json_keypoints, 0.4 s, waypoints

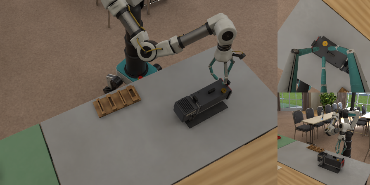R 696 -97 209, 24 -3 -97, -26 -97 -3, 38, tips 0 -25 200, 22 12 199, -22 12 200. Base. Camera 893 -907 1291, -36 38 -85, 75 66 -3
{"arm": {"points": [667.2, -93.2, 325.6, 703.1, -69.0, 210.0, 688.1, -124.6, 208.1], "thumb": [0.0, -25.2, 199.7], "index": [22.1, 11.9, 199.4], "middle": [-22.1, 12.4, 199.7]}, "base": [0.0, 0.0, 0.000]}

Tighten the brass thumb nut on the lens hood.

{"arm": {"points": [599.5, -82.7, 335.4, 664.4, -56.2, 231.6, 646.7, -125.6, 227.6], "thumb": [0.0, -35.3, 199.7], "index": [30.2, 17.2, 199.5], "middle": [-30.0, 17.0, 199.7]}, "base": [-0.1, 0.0, 0.000]}
